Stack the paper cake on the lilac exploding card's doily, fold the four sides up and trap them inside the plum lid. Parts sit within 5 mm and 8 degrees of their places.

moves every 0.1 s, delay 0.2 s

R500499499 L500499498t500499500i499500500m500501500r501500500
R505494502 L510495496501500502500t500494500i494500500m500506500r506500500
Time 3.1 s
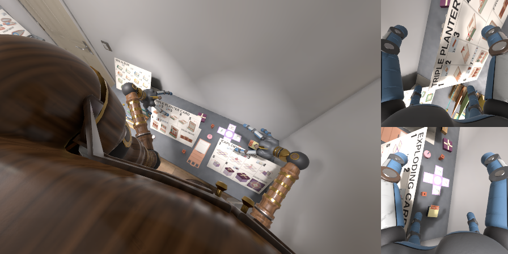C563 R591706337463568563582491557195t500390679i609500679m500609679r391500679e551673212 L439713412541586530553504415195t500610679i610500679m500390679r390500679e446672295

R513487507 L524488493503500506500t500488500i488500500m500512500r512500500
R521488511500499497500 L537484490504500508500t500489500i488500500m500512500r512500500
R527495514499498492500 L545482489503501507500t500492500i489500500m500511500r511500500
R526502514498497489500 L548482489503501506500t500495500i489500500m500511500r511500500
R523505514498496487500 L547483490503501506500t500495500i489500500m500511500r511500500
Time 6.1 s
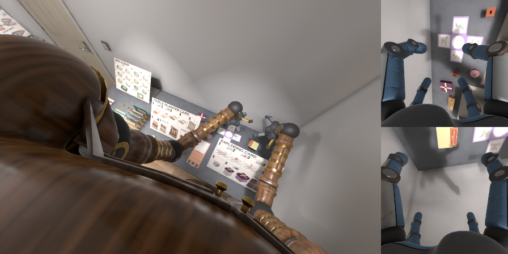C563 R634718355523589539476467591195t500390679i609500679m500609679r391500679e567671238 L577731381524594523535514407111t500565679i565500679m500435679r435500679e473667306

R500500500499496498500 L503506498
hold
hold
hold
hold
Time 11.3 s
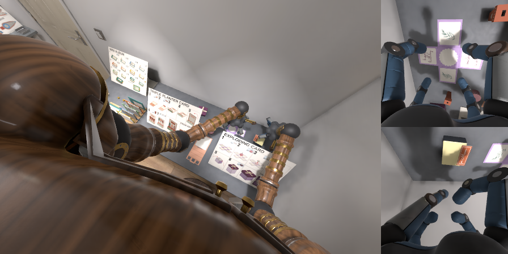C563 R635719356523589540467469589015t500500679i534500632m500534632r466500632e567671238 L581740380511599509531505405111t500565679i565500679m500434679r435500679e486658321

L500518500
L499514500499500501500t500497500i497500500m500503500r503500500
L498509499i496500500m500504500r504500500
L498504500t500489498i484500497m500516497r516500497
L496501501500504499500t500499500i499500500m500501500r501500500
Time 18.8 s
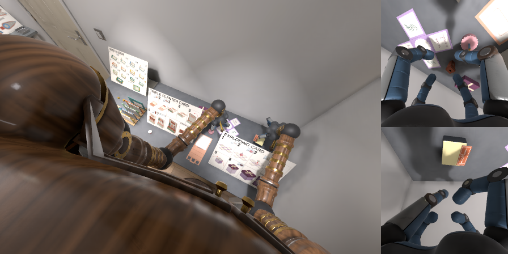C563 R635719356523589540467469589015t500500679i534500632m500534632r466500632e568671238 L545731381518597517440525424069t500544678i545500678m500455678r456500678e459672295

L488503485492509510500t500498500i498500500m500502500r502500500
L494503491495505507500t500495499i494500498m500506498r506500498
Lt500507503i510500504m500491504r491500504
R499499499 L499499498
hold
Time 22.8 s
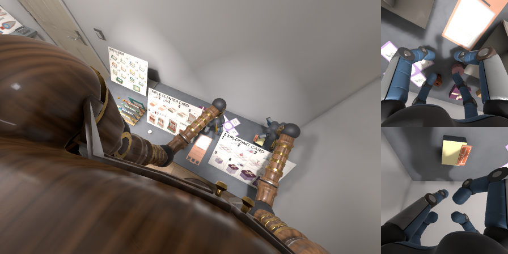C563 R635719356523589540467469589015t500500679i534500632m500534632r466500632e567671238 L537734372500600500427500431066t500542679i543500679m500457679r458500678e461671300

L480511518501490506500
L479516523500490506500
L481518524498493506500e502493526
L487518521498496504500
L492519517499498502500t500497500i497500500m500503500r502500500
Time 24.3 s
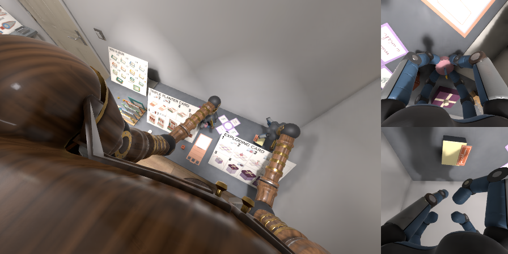C563 R635719356523589540467469589015t500500679i534500632m500534632r466500632e568671237 L526748388490599498439492421038t500528679i528500679m500471679r470500679e463667313

L515469500502501498500i492500496m499510495
L524473500506503494500t500493497i491500496m499511495r510500496
L530480500509505490500t500494497i492500497m499510496r509500496
L531488499510506488500t500493497i491500496r510500496
L530496498511507488500t500492497i490500496m499512495r511500495
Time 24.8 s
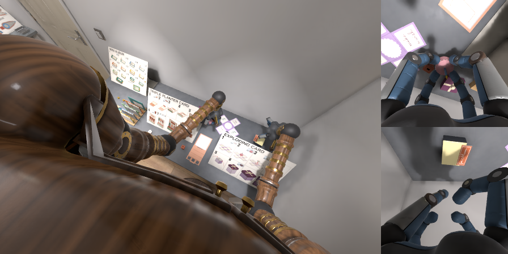C563 R635719356523589540467469589015t500500679i534500632m500534632r466500632e567671237 L537734389498600506435503424038t500528679i528500679m500471679r470500679e463667311

L529502498511508489500t500492496i489500495m499513494
L529507498511508490500
L533511497508510495500r512500495
L537515496505512501500
L535511498499511507500
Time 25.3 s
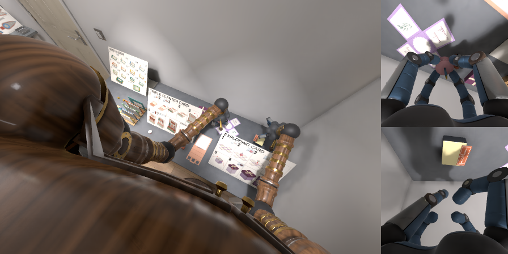C563 R635719356523589540467469589015t500500679i534500632m500534632r466500632e568671238 L555736389517596522427527438037t500528678i528500678m500471679r470500679e464669306

L530507498494509511500
L525503499492506513500
L521502499491505513500
L516504499490505512500
L511508500490505511500
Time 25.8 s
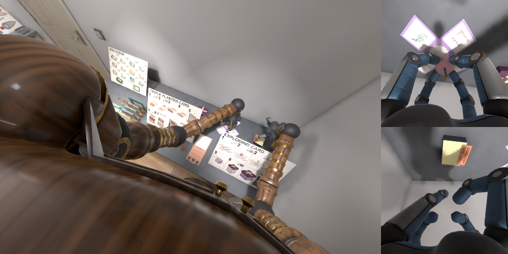C563 R635719356523589539467469589015t500500679i534500632m500534632r466500632e567671237 L570740387502599513415509448037t500528678i528500678m500471679r470500679e477661322

L506505500494503507500
hold
L498499499499500500500t500494497i492500496m499511495r510500495
Lt500495498i493500497m499509496r508500496
hold
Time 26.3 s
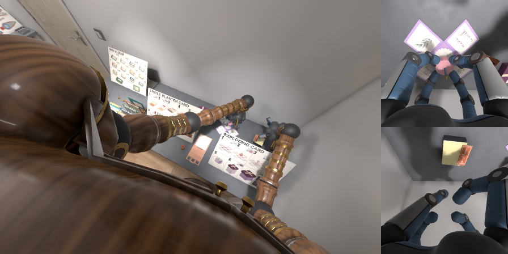C563 R635719356523589540467469589015t500500679i534500632m500534632r466500632e567671237 L573743387488599502412491453038t500528678i528500678m500471679r470500679e494647334

L499499499
Lr508500497
L499501499
L498506498
L497510497
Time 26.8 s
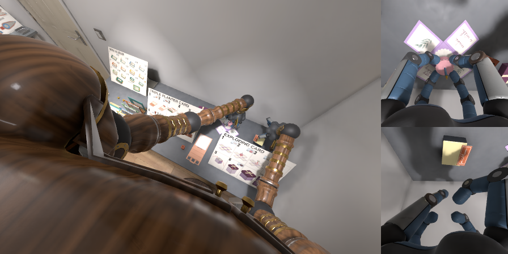C563 R635719356523589540467469589015t500500679i534500632m500534632r466500632e567671237 L574743387489599502412491453038t500528679i528500678m500471679r470500678e494647334

L498511498
L499509499
L499506500
L498504499t500496498i496500498m499506498r506500498
Lt500499500i499500500m500501500r501500500
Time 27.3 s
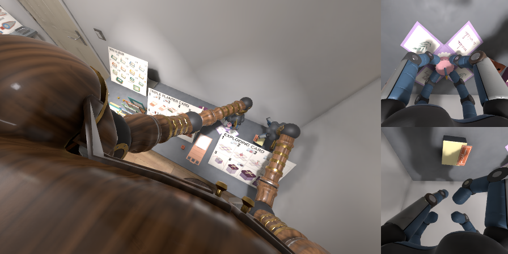C563 R635719356523589540467469589015t500500679i534500632m500534632r466500632e567671237 L573749387489599502412491453038t500528679i528500678m500471679r470500678e496646334

Lt500501500i501500500m500499500r499500500
Lt500502500i501500500m500499500r499500500
Lt500502499i502500499m500498499r498500499
Lt500503500i503500500m500498500r497500500
Lt500507500i508500500m500493500r493500500
Lm500494500r495500500
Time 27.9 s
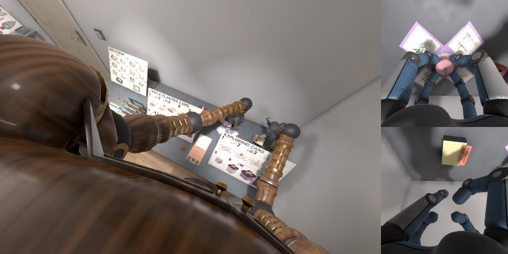C563 R635719356523589540467469589015t500500679i534500632m500534632r466500632e567671237 L573749387489599502412491453043t500531679i530500678m500468679r467500678e496647334

hold
hold
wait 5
L498498499
hold
hold
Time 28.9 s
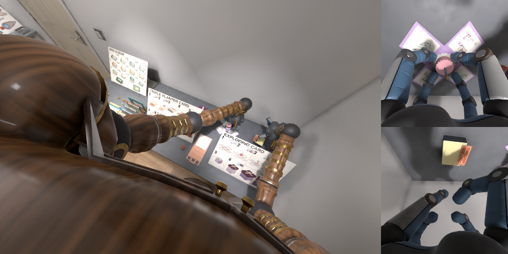C563 R635719356523589540467469589015t500500679i534500632m500534632r466500632e567671237 L573749387489599502412491453056t500538679i538500679m500462679r462500679e496647333

hold
L497487499
L496474497e488504503
L492465495
L488460492t500498500i498500500m500502500r502500500
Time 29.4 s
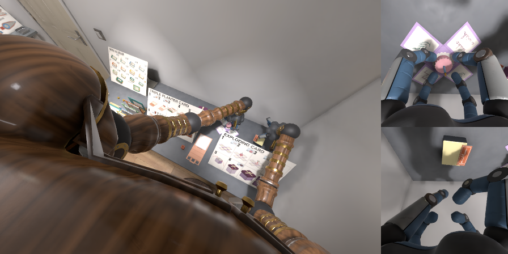C563 R635719356523589540467469589015t500500679i534500632m500534632r466500632e567671237 L572744386489599502412491453056t500538679i538500679m500462679r462500679e492649333

L483456489500500500500t500498499i497500499m500504499r503500499
L480455487t500495498i492500497m500509497r508500497
L476456484501500499500t500499500i499500500m500501500r500499500
L473457483503501498500t500498500i497500500m500503499r502500500
L471458482504501498500t500502501i503500502m500496501r497500502
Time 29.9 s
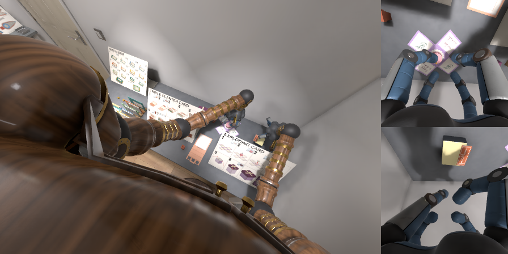C563 R635719356523589540467469589015t500500679i534500632m500534632r466500632e567671237 L564720380491600504412494453046t500534678i532500677m500468677r467500677e478658327

L469460482504501498500m500497501
L466463482504501497500
L466466483504501497500e479512476
L474477487503500498500e482507489
L484488493502500500500e485501502
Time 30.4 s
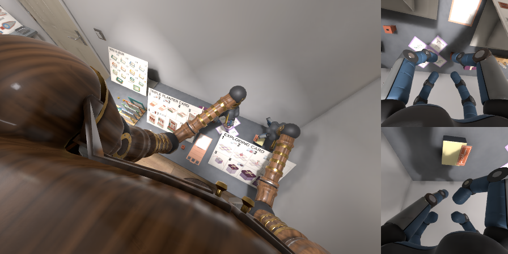C563 R635719356523589540467469589015t500500679i534500632m500534632r466500632e567671238 L547699372499599512411505455051t500536678i535500679m500465679r464500679e465667312

L490493496501500500500e484498512
L490493496501500499500e480496517
L489493495501500499500e479496516
L488492495501501499500e481496514
L488493494501501499500e484496511
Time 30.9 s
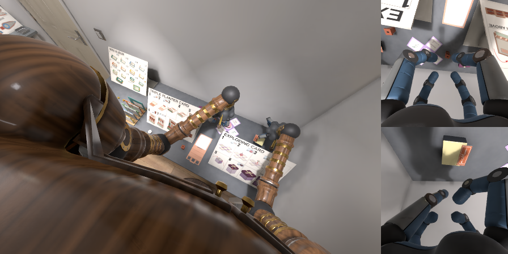C563 R635719356523589540467469589015t500500679i534500632m500534632r466500632e567671237 L541694369501599516411509455051t500536678i535500679m500465679r464500679e454667315

L489493494e485497509
L487493494501500499500e487499501
L484494494502500499500e488503491
L483495494502501498500
L483495494502501498500
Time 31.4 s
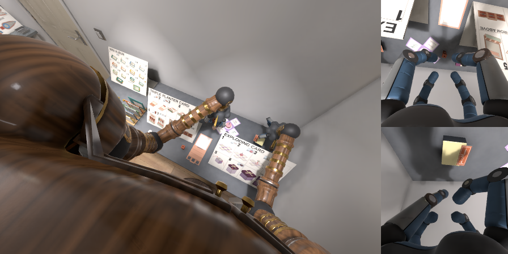C563 R635719356523589540467469589015t500500679i534500632m500534632r466500632e568671238 L534690366504598519411512456051t500536678i535500679m500465679r464500679e446667314

L483494494502500499500e492504483
L483494494502500499500e486501491
L482496496503500499500e479499498
L480498497503501499500e472496504
L480500496502501498500e467493508
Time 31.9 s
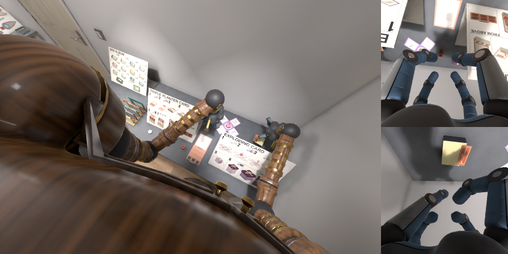C563 R635719356523589540467469589015t500500679i534500632m500534632r466500632e568671238 L525688364508597524411518458051t500536678i535500679m500465679r464500679e438669306

L481500495501501498500e465491511
L481500495502500498500e467490509
L478501496502500499500e466489503
L470505497503501498500e454485499
L463509497504502497500e442479495
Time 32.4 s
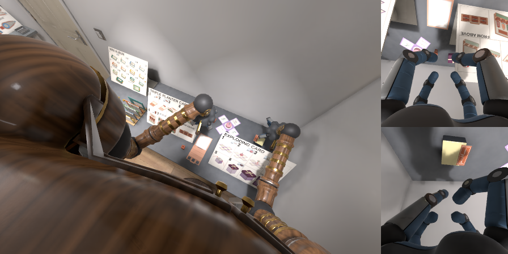C563 R635719356523589540467469589015t500500679i534500632m500534632r466500632e568671238 L515688363511595529411523459051t500536678i535500679m500465679r464500679e418664309

L456513497503501498500e437474490
L453517498503501498500e438469485
L454520500502501499500e443466486
L457521501501501500500e448461497
L459521502501501501500e452455508
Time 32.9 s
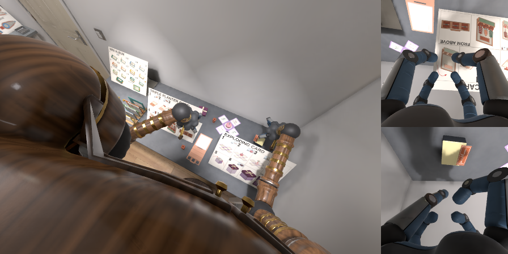C563 R635719356523589540467469589015t500500679i534500632m500534632r466500632e569671238 L492696362515592535411529463051t500536678i535500679m500465679r464500679e385648303

L458522503501501501500e457453511
L456523504500501502500e462450515
L455523504499501503500e467445525
L455522504499501503500e474441534
L454522505499501504500e482441540
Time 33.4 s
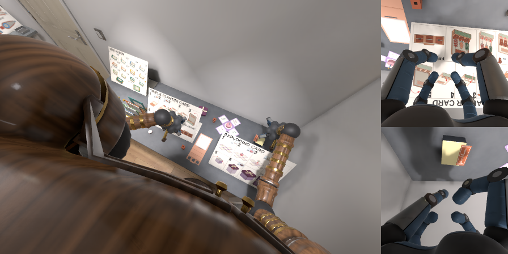C563 R636719356523589540467469589015t500500679i534500632m500534632r466500632e569671238 L468710365513592536410526465052t500536678i535500679m500465679r464500679e362621310

L454521506498501504500e489450533
L455521507497500505500e491466516
L455520506497500505500e493478505
L454520505497500506500
L456519505497500506500
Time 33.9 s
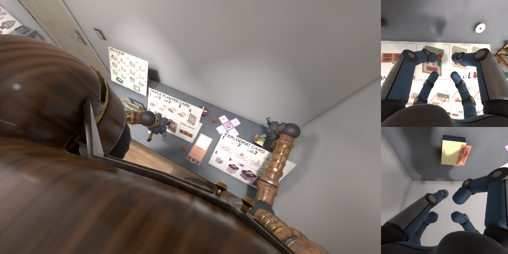C563 R636719356523589539467469589015t500500679i534500632m500534632r466500632e569671238 L442722368506594532408518465052t500536678i535500679m500465679r464500679e354599321

L460518506497500506500
L465518505496500507500
L471517504495500507500
L479512503496500506500e505501509
L491505501e503503503
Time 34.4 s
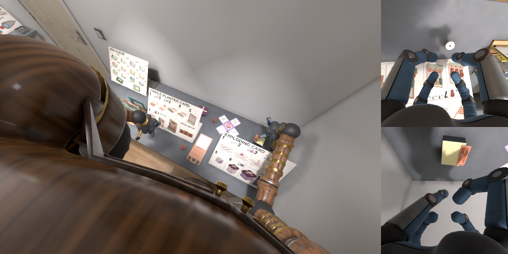C563 R636719356524589539467469589015t500500679i534500632m500534632r466500632e569670238 L421733372495596526407504464052t500536678i535500679m500465679r464500679e355593326

L498500498
hold
hold
hold
hold
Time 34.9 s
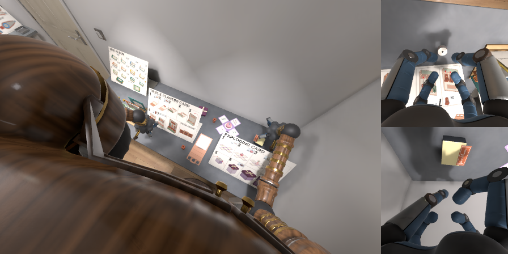C563 R636719356524589540467469589015t500500679i534500632m500534632r466500632e569671238 L418735372492597524407501464052t500536678i535500679m500465679r464500679e355594326

L502500499
hold
L502499498
hold
hold
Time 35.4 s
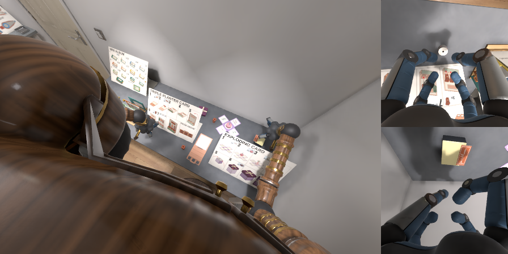C563 R636719356524589539467469589015t500500679i534500632m500534632r466500632e569671238 L418735372492597524407501464052t500536678i535500679m500465679r464500679e355594326

L497509499493500498500
L495519500487500496500e512493527
L496523502488500496500e513503521
L497524501492500497500t500498500i497500500m500502500r503500500e511512511
L497522499496500499500t500493500i491500500m500508500r508500500e508516503
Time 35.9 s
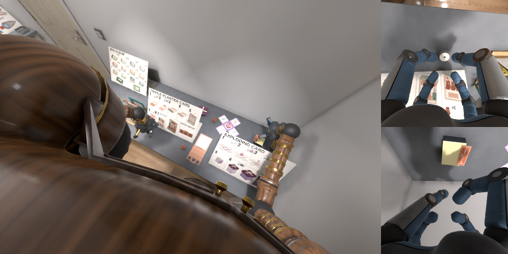C563 R636719356524589539467469589015t500500679i534500632m500534632r466500632e569670238 L417742372496599511407500464052t500536678i535500679m500465679r464500679e359594333

L498517498t500489500i488500500m500512500r512500500e506516499
L500509498t500489500i487500500m500512500r512500500
Lt500489501i489500500m500512500r512500500
Lt500496500i494500499m500506499r506500499
Lt500499499i496500498m500503498r503500498
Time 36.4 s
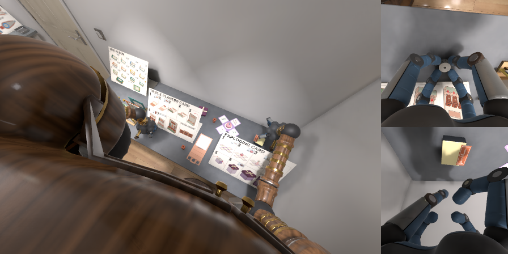C563 R636719356524589540467469589015t500500679i534500632m500534632r466500632e569671238 L416750372497600507407500464026t500523679i522500680m500477680r477500680e361600333

L501498499t500496496i492500495m500507495r508500495
L506491497t500493496i488500493m500511494r512500493
L513482495t500492496i487500493m500512494r513500493
L522477493500500499500
L530476491501500499500r512499494
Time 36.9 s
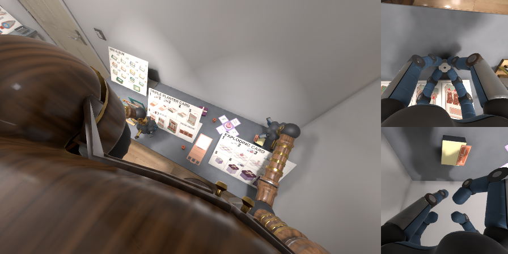C563 R636719356524589539467469589015t500500679i534500632m500534632r466500632e569671237 L419747371497600507407500464023t500522678i521500679m500479679r478500679e360598333

L538475489503500498500
L543474489505500497500
L545474488505499497500
L546474488505499496500
L546475488506500496500
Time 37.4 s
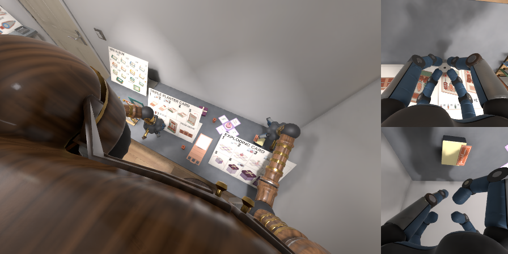C563 R636719356523589539467469589015t500500679i534500632m500534632r466500632e569671238 L440733366501599513407506464023t500522678i521500679m500479679r478500679e360600331

L546475489506500496500
L546475490506499496500
L546475491506499496500
L546475491506499496500
L547474492506499496500
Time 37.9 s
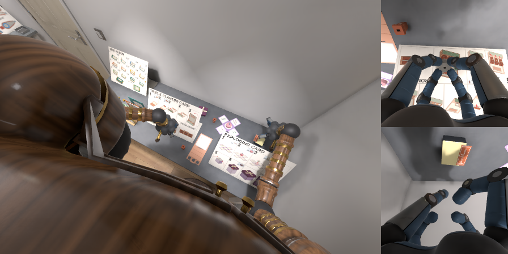C563 R636719356524589539467469589015t500500679i534500632m500534632r466500632e569671238 L465719362508597524408516464023t500522678i521500679m500479679r478500679e365611330

L547475493506499496500
L547476494505499496500
L548477495504499497500
L548478498503499498500
L549480500502499498500
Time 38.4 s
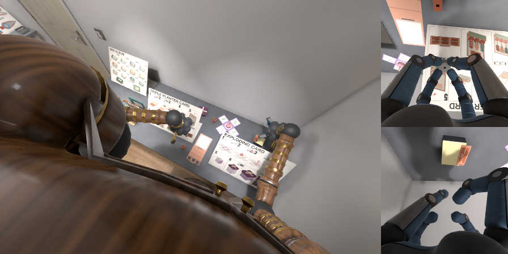C563 R636719356524589539467469589015t500500679i534500632m500534632r466500632e568671238 L491705359514593533410526464023t500522678i521500679m500479679r478500679e379625336

L551483502
L551487505500499500500
L551491509
L551496511498499501500
L551500513497498502500
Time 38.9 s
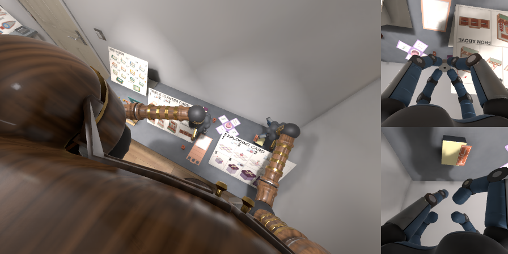C563 R635719356524589539467469589015t500500679i534500632m500534632r466500632e568671238 L519697362514593533411527462023t500522678i521500679m500479679r478500679e405639345

L550505516496498502500
L549510518496499502500
L547514520496499502500e553499515
L545517521496499503500e551494516
L542521522495499503500e550492514
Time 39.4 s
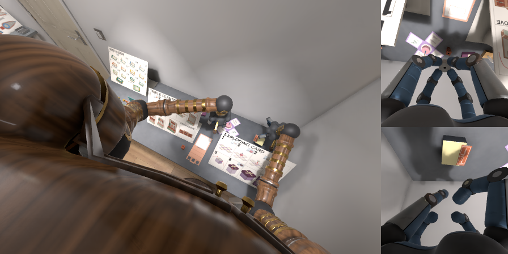C563 R635719356524589539467469589015t500500679i534500632m500534632r466500632e568671237 L546701371508597525411518457023t500522678i521500679m500479679r478500679e437644352

L540525521495499502500e549491511
L537530521495499502500e548490508
L533533520495499502500e547489505
L527535517495499502500
L520535514496500502500
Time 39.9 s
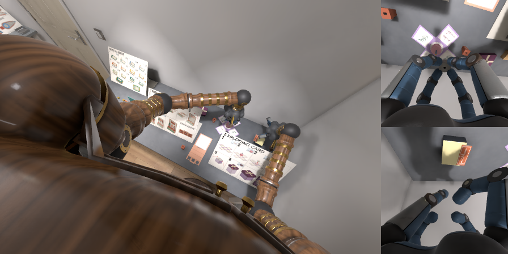C563 R635719356524589539467469589015t500500679i534500632m500534632r466500632e567671237 L567717382499599513412505454023t500522678i521500679m500479679r478500679e464639357

L512534510498500501500i487501493m501511494
L506529507499499500500
L501517504
L499504503500500499500
hold
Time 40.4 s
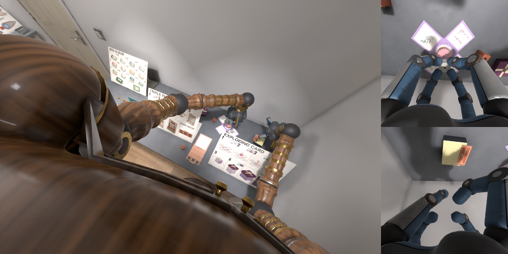C563 R635719355523589540467469589015t500500679i534500632m500534632r466500632e567671237 L574734386495600507412499452023t500522678i521500679m500479678r478500679e479638354

hold
hold
hold
L498499500
hold
hold
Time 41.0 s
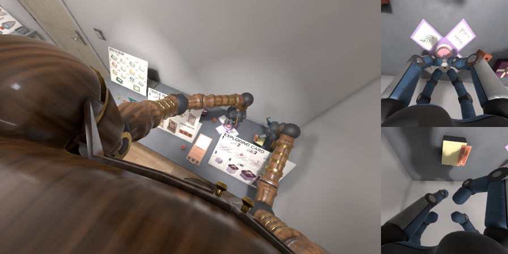C563 R635719356523589540467469589015t500500679i534500632m500534632r466500632e567671237 L573734387496600507412499453023t500522678i521500679m500479678r478500679e478638354

hold
L499500499
L499502498
L499506498
L498509499
L499511499
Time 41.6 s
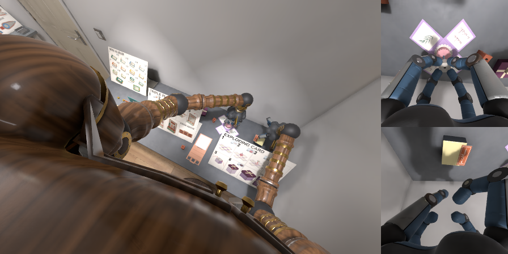C563 R635719356523589540467469589015t500500679i534500632m500534632r466500632e567671237 L573735386496600507412499453023t500522678i521500679m500479678r478500679e479638354

L499512499
L499513499t500492496m501510495e508498498
L498513499
L499510499
L499507498t500494497i490500496m500508497r509499496
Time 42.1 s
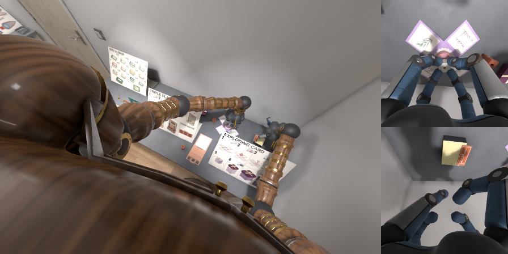C563 R635719356523589540467469589015t500500679i534500632m500534632r466500632e567671237 L573743387496600507412499453023t500522678i521500679m500479678r478500679e481639352

L499503499t500498499i497500499m500503499r503500499
Lt500501500i501500500m500500499r499500500
Lt500502500m500499499r499500500
L499499499i501500499m500498499r498500499
Lt500502500i502500500m500498500r498500500
